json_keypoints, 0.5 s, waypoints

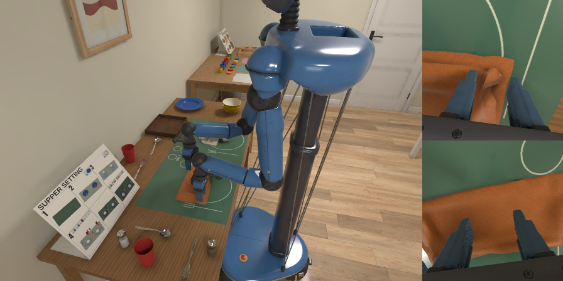R 430 33 851, 0 0 -100, -3 -100 0, 54. L 325 187 794, 0 0 -100, -1 100 0, 42. Base. Camera 53 1017 1719, 21 -80 -56, -97 -25 -1
{"right": {"points": [429.3, 33.0, 971.3, 430.7, 69.8, 851.2, 428.4, -4.4, 851.4]}, "left": {"points": [324.8, 186.5, 913.8, 324.3, 217.6, 793.9, 324.8, 155.5, 793.8]}, "base": [0.0, 0.0, 0.000]}

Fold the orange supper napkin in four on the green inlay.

{"right": {"points": [429.4, 33.0, 971.3, 430.8, 69.8, 851.2, 428.5, -4.4, 851.3]}, "left": {"points": [325.3, 188.6, 914.4, 324.5, 228.0, 794.4, 325.1, 149.5, 794.3]}, "base": [0.1, 0.0, 0.000]}
